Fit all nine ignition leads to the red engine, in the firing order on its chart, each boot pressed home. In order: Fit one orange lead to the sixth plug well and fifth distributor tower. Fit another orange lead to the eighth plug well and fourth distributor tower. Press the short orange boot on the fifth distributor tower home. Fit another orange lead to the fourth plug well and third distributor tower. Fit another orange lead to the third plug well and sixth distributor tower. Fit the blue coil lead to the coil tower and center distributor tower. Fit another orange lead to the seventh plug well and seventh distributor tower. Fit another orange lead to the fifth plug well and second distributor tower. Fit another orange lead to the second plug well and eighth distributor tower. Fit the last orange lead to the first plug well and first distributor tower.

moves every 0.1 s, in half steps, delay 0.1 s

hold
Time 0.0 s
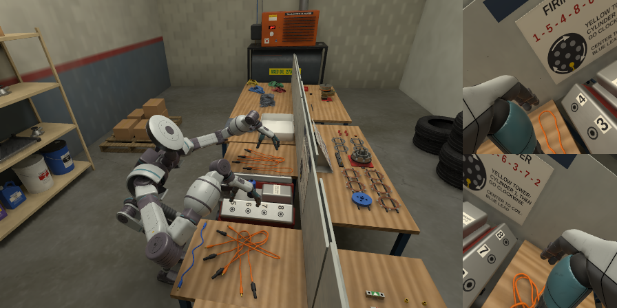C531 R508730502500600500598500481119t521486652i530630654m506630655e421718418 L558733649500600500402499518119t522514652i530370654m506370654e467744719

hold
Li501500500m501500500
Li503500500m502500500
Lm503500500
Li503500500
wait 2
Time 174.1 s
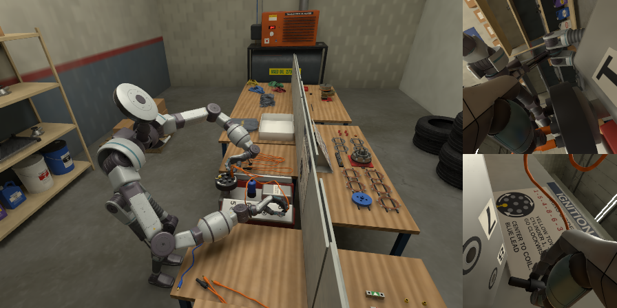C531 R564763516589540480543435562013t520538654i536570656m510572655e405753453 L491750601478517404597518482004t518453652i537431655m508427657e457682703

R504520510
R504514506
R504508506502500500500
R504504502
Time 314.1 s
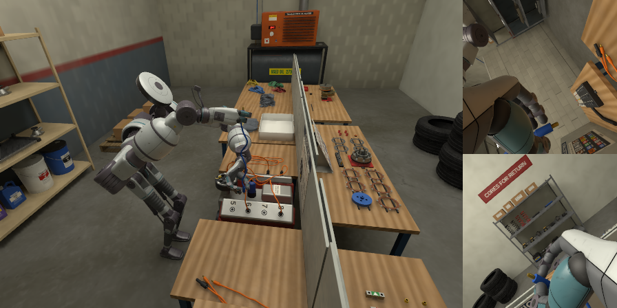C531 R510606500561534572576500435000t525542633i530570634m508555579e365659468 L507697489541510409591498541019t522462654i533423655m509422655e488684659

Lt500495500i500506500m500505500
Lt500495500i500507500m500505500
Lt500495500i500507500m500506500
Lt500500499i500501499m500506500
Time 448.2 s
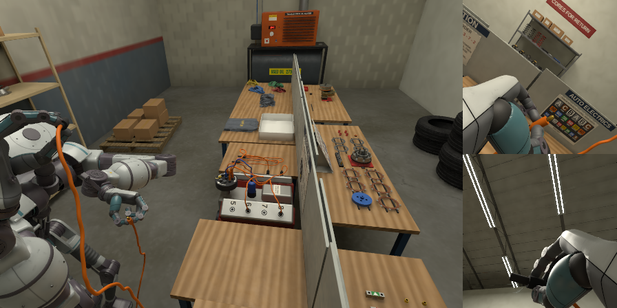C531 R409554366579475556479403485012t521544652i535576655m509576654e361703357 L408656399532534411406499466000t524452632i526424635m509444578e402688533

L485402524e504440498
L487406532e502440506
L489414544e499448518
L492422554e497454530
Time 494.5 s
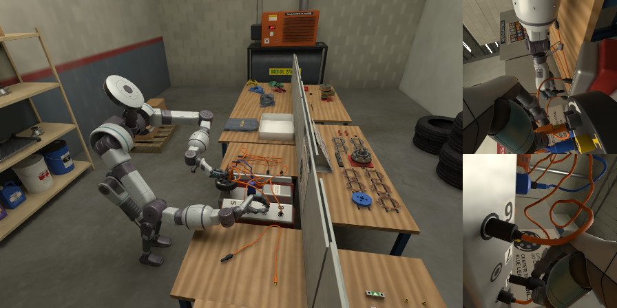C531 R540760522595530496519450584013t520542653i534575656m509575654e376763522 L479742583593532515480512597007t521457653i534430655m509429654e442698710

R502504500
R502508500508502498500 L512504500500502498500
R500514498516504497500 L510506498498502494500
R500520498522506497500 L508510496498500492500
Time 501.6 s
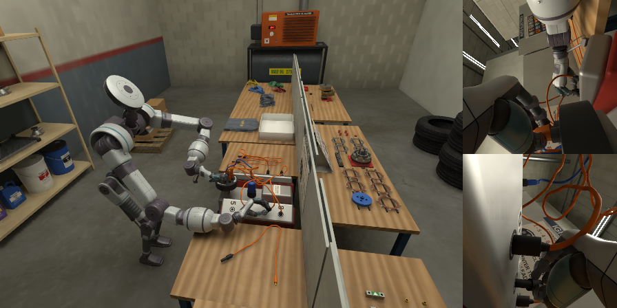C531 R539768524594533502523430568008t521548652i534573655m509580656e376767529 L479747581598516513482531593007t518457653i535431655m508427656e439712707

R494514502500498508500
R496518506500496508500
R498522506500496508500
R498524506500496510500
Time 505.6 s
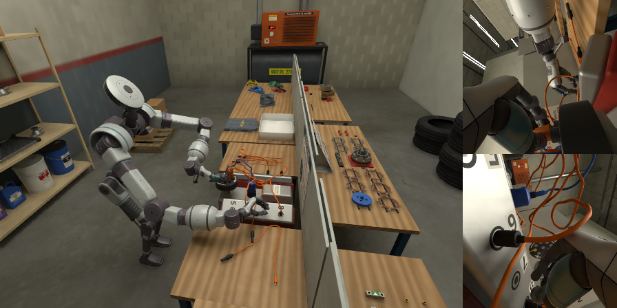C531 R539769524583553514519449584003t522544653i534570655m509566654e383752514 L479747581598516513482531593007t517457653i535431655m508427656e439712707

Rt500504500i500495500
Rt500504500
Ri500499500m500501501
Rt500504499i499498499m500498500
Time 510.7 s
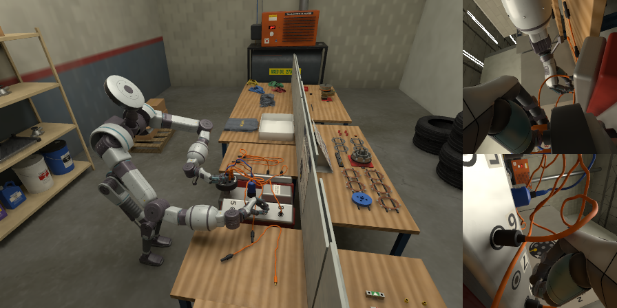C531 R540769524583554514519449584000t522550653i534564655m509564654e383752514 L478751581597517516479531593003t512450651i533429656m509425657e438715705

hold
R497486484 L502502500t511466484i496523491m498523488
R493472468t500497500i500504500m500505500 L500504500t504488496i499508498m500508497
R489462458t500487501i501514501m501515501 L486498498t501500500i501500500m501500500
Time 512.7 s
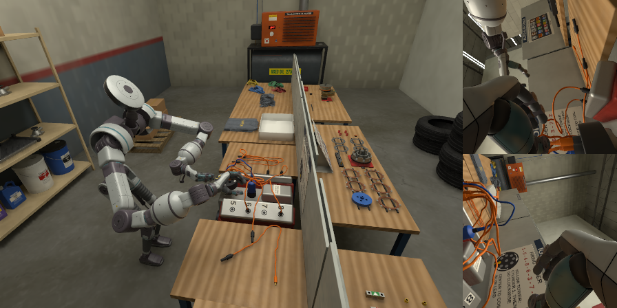C531 R502705505583554513520449584036t522530653i534586655m509586654e355737478 L457742578597517516479530593022t521463653i534421654m509420655e439718698

hold
hold
hold
hold
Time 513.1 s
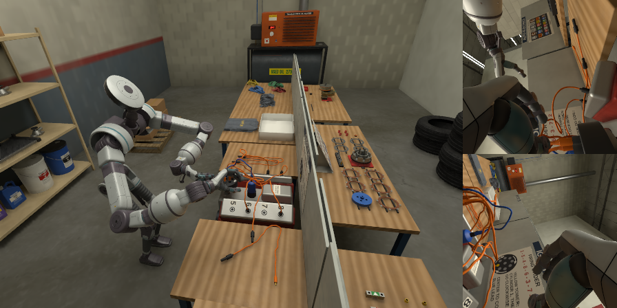C531 R501704506583554514519449584036t522530653i534586655m509586654e354736478 L457742577597517516479530593022t521463653i534421654m509420655e439718698

hold
L498498500
R498498498 L496498500
hold
hold
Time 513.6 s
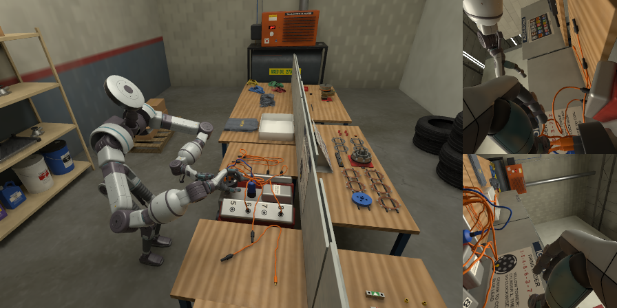C531 R501704506583554514519449584036t522530653i534586655m509586654e354736478 L457742578597517516479530593022t521463653i534421654m509420655e439718698

hold
hold
L500500500e486532510
Le469562519
Le461574523
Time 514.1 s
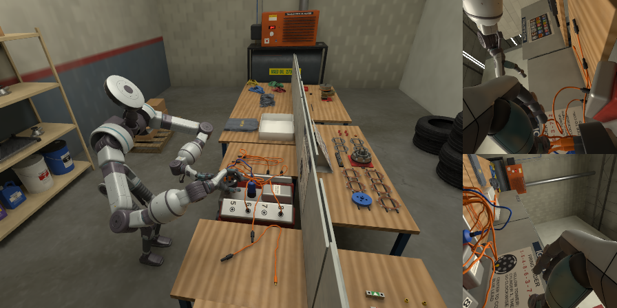C531 R501704505583554514519449584036t522530653i534586655m509586654e354736478 L457742577597518517479530593022t521463653i534421654m509420655e436724700

Le459570521
Le457570519
Le455568515
Le452566512
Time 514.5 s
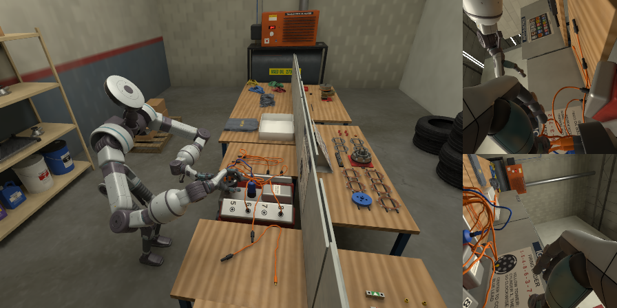C531 R500704505583554514519449584036t522530653i534586655m509586654e354736478 L457742578597518517478530593022t521463653i534421654m509420655e427739703

Le450566508
L498500500e448564506
Le446564502
L500498500e444560500
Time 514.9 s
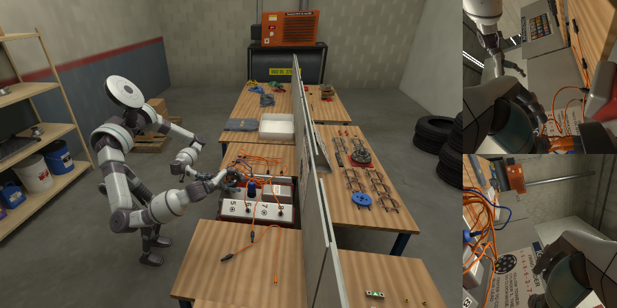C531 R501704505583554514519449584036t522530653i534586655m509586654e354736478 L457742578597518517479530593022t521463653i534421654m509420655e416752704

Le442560498
Le440558496
Le438558492
Le436556488
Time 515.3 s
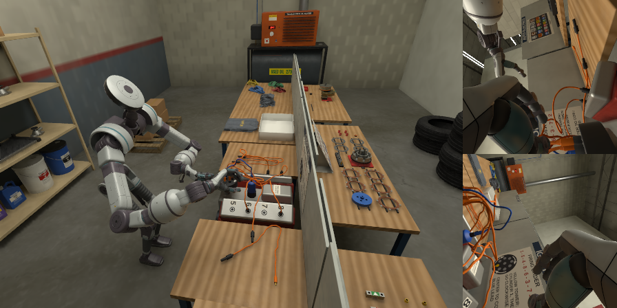C531 R501704505583554514519449584036t522530653i534586655m509586654e354736478 L457742578597518517479530593022t521463653i534421654m509420655e404765703

Le434554486
Le433550484
Le433550480
L500500500e431548476
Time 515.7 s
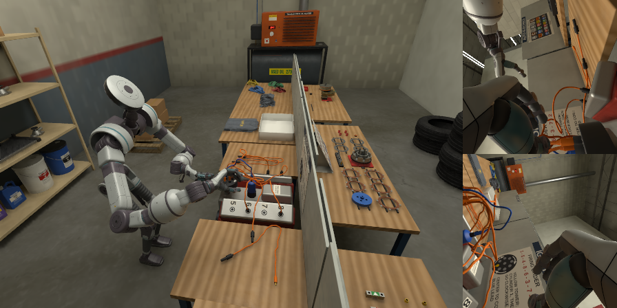C531 R501703505583554514519449584036t522530653i534586655m509586654e354736478 L457742578597518516479530593022t521463653i534421654m509420655e390776700

Le429544474
Le427540472
Le425538467
Le425536463
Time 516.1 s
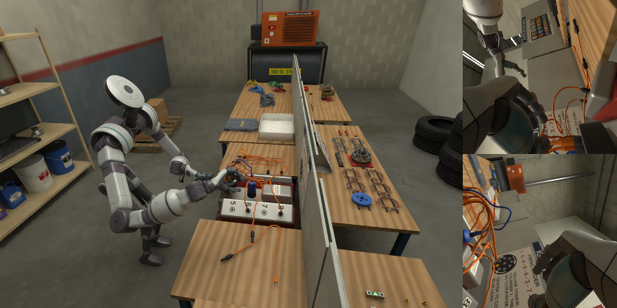C531 R501703505583554514519449584036t522530653i534586655m509586654e354736478 L457742578597518516479530593022t521463653i534421654m509420655e375785693

Le427532462
L500500500e425530459
Le433524462
hold
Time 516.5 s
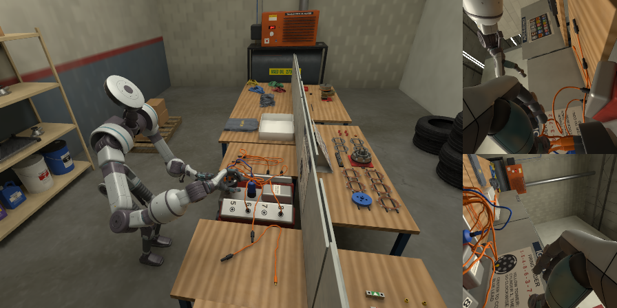C531 R501704505583554514519449584036t522530653i534586655m509586654e354736478 L457742578597518516479530593022t521463653i534421654m509420655e360791685

hold
hold
hold
hold
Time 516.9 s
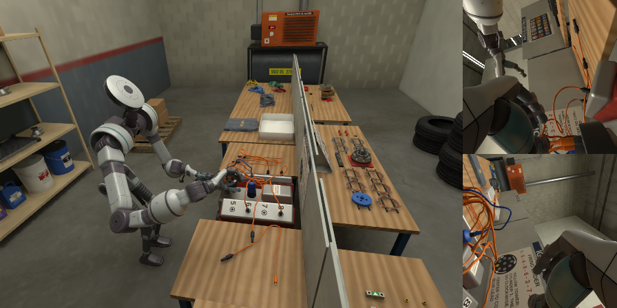C531 R501704505583554514519449584036t522530653i534586655m509586654e354736478 L457742578597517516479530593022t521463653i534421654m509420655e359791685

L497480524
L496458552t500502500i500497500m500498499
L497440576498500496500t500506500i500494500m500495499
L499436584496504494500t500509500i500491500m500492500
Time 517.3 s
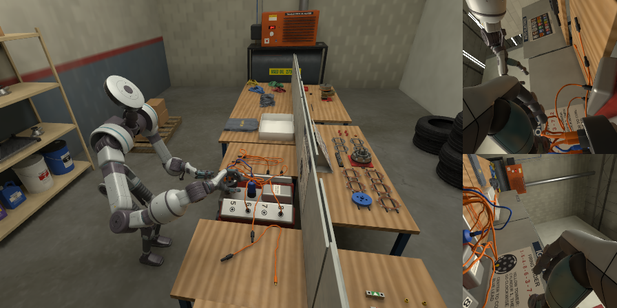C531 R500704505583554514519449584036t522530653i534586655m509586654e354736478 L456736584597517516479530593024t521464653i534420654m509419654e361790692

L505440580494512486500t500509500i500491500m500491500
L512444574493518476500
L516450569493522472500
L518454567495526474500
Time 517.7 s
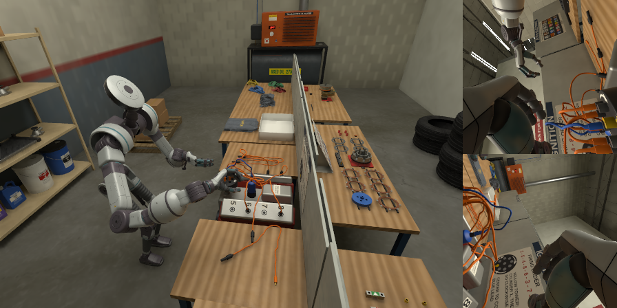C531 R501704505583554514519449584036t522530653i534586655m509586654e354736478 L457723600600505506493536593043t521474653i534410654m509410654e364783716

L518454567497530476500
L520452567501532478500
L520450569505534480500
L522448571509534484500
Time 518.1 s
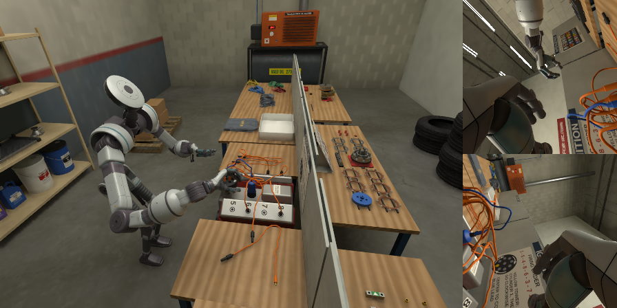C531 R500703505583554514519449584036t522530653i534586655m509586654e354736478 L461712613598489484519536591044t521474653i534409654m509409654e368766745

L522446573510532488500
L522444571514532490500
L522444569518530495500
L524444567520526499500
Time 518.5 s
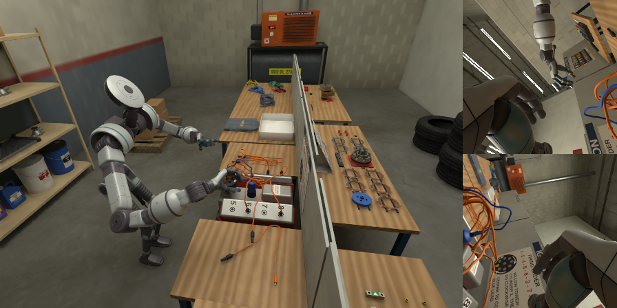C531 R501704505583554514519449584036t522530653i534586655m509586654e354736478 L464701627590484460543526586044t521474653i534409654m509409654e373735771

L522444565522524501500e511328578
L522442565526522505500e504334564
L522442565528518507500e499358544
L520448559528514509500e495388530
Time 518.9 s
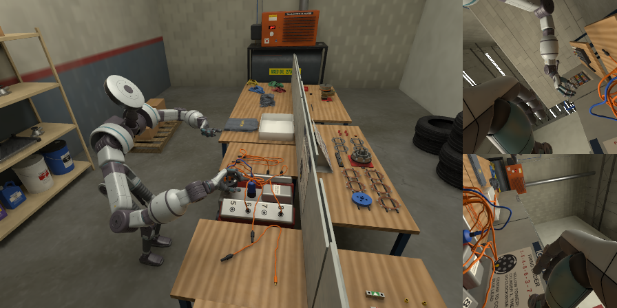C531 R501704505583554514519449584036t522530653i534586655m509586654e354736478 L468689640582494443557513581044t521474653i534409654m509409654e374702784

L518450553528510511500e495418518
L516456547526506511500e500448508
L513464540522504511500
L507480524514502506500
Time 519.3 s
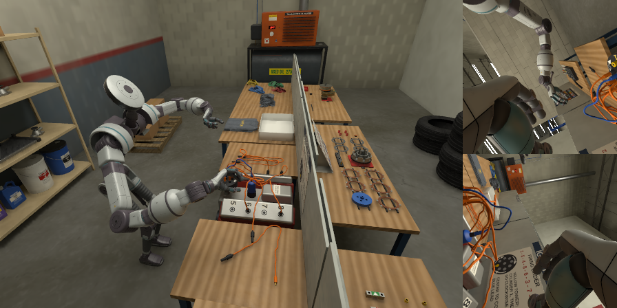C531 R500703505583554514519449584036t522530653i534586655m509586654e354736478 L471680651578511438562502578044t521474653i534409654m509409654e373689787

L504490508
L502500500
hold
hold
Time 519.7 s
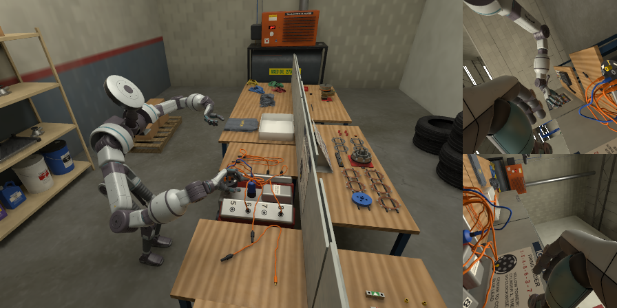C531 R501704505583554514519449584036t522530653i534586655m509586654e354736478 L472678653577515438563500578044t521474653i534409654m509409654e373688787

B502498500
B506493500
B511488500
B516483500
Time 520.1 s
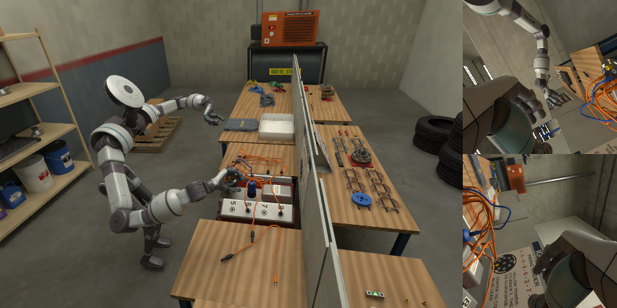C531 R502703503583554513519449584036t522530653i534586655m509586654e356736475 L473678651577515438563500578044t521474653i534409654m509409654e375688784

B521478500
B525474500
B528470499
B531467499
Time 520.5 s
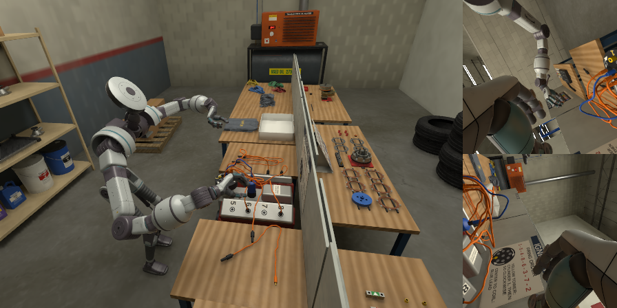C531 R510703491583554513519449584036t522530653i534586655m509586654e364736463 L482678638577515438563500578044t521474653i534409654m509409654e383688772

B533465500
B534463500
B535462500
B535462499
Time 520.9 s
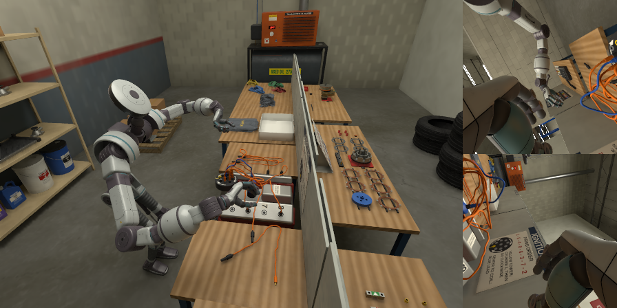C531 R522704473583554513519449584036t522530653i534586655m509586654e375736445 L493678620577515438563500578044t521474653i534409654m509409654e395688754

B535463499
B534464499
B532466500
B529468500
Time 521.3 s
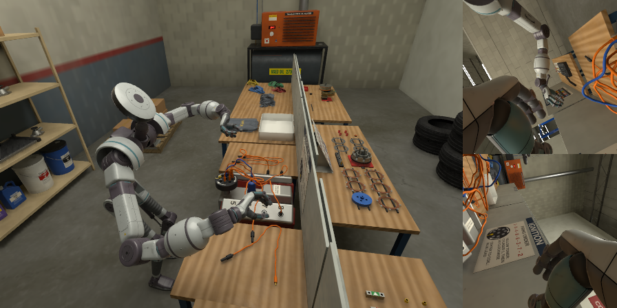C531 R532704456583554513520449584036t522530653i534586655m509586654e384736432 L504678604577515438563500578044t521474653i534409654m509409654e404688741

B526472500
B523476500
B519481500
B514485500
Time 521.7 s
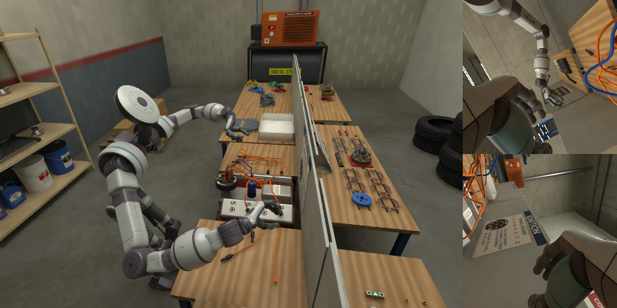C531 R541704442583554514520449584036t522530653i534586655m509586654e395736416 L513678590577515438563500578044t521474653i534409654m509409654e415688725

B509490500
hold
R496496504
hold
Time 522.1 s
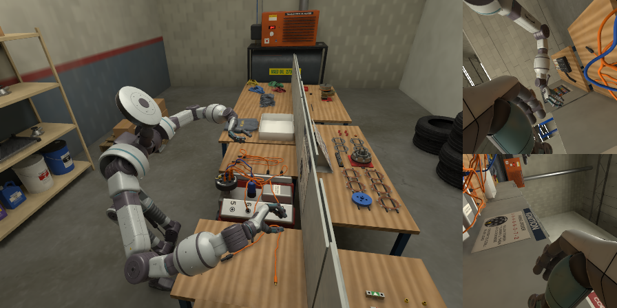C531 R543704439583554514519449584036t522530653i534586655m509586654e397736413 L515678587577515438563500578044t521474653i534409654m509409654e417688722

hold
hold
hold
hold
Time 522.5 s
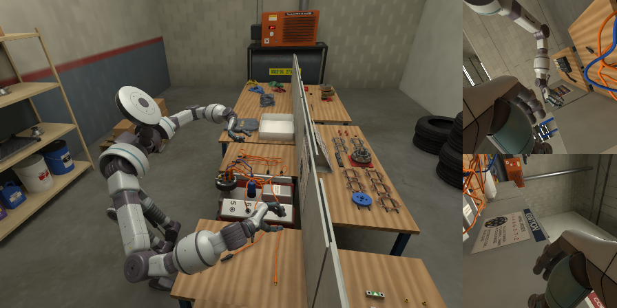C531 R543704440583554513520449584036t522530653i534586655m509586654e396736413 L515678587577515438563500578044t521474653i534409654m509409654e417688722

hold
hold
hold
hold
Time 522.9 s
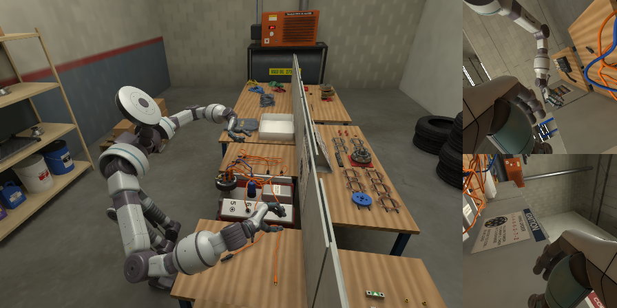C531 R543703440583554513520449584036t522530653i534586655m509586654e396736413 L515678587577515438563500578044t521474653i534409654m509409654e417688722

R498502506496490502500
R494502514492480504500
R493502520488472506500
R493504524486468508500
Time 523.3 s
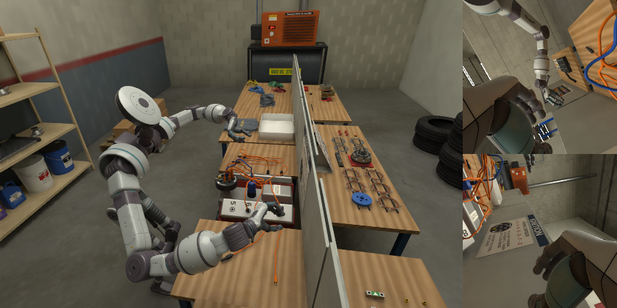C531 R542704443580556520510454588036t522530653i534586655m509586654e400734413 L515678587577515438563500578044t521474653i534409654m509409654e417688722

R493506526486466508500
R491506524486466508500
R491506524484466507500
R491504526484466507500
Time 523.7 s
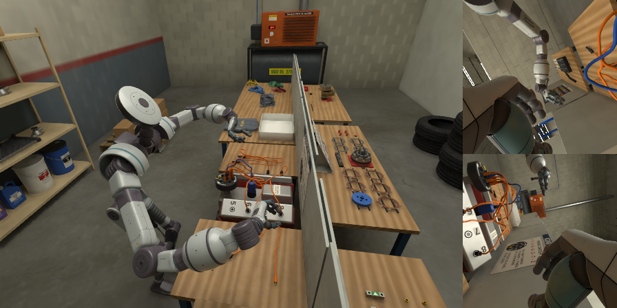C531 R539706448571563533489464593036t522530653i534586655m509586654e409727414 L515678587577515438563500578044t521474653i534409654m509409654e417688722

R493508526484466507500
R493508526484466505500
R493508526484466505500
R493510526482468505500
